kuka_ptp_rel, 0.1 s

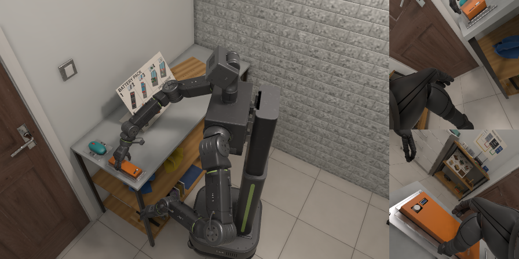R joints 70 4 -96 60 85 -37 -16, 553 115 798, 2 0 -100, 35 94 0, 66, tips 13 1 105, 20 78 105, 5 80 105, -9 34 53, -18 33 48. L joints -37 58 -5 123 13 -43 49, 331 331 731, 0 0 -100, -100 0 0, 81, tips 13 10 103, 18 -89 104, 3 -89 105, -11 -90 102, -24 -88 86. Torso joints 711. Base. Camera -36 969 2116, 16 -66 -74, -97 -23 -1

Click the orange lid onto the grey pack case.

R: PTP_REL {A1 1.71, A2 1.35, A3 0.05, A4 3.87, A5 -1.33, A6 -1.14, A7 3.46}
R: GRIP(63.5)
R: SET_little({little_x 0.7, little_y -1.0, little_z 1.4})
